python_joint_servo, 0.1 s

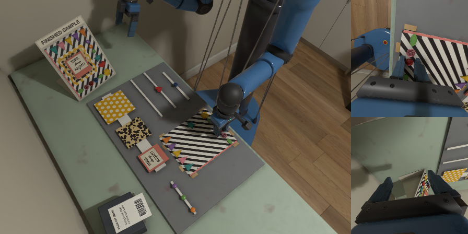R joints 25 -9 135 10 -106 -21, 397 -326 953, 37 0 -93, 0 100 0, 94. L joints 11 -14 119 0 -105 -100, 341 266 828, 0 0 -100, 100 1 0, 27. Torso joints 703. Base. Camera 768 560 1692, -32 -43 -84, -81 59 0
right.servo_j([0.442, -0.157, 2.358, 0.167, -1.849, -0.369])
right.gripper.move(0.094)
left.servo_j([0.187, -0.240, 2.070, -0.003, -1.831, -1.749])
left.gripper.move(0.027)
torso.move(0.703)
base.move(0.000, 0.000, 0.000)

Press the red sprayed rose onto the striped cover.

left.servo_j([0.185, -0.236, 2.102, -0.006, -1.863, -1.748])
left.gripper.move(0.035)
